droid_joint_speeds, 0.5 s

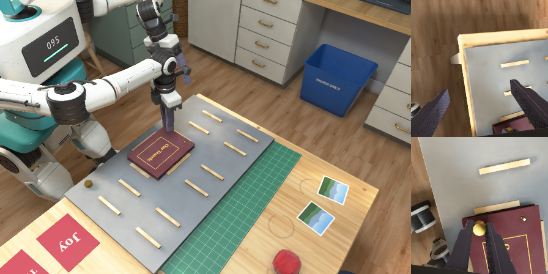R joints 92 -6 -97 69 -85 84 -160, 453 96 67, 0 0 -100, 82 -57 0, 21. L joints 81 67 -70 135 -104 93 -38, 406 260 142, 34 2 -94, 91 -24 33, 104. Torso joints 301. Base. Camera 869 -610 880, -25 64 -73, 92 39 3

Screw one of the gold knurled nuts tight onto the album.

[-0.03, 0.02, -0.02, 0.02, -0.02, -0.03, 0.01, 1.00, 0.00, 0.00, 0.00, 0.00, 0.00, 0.00, 0.00, 0.19, 0.000, 0.000, 0.000, 0.000]
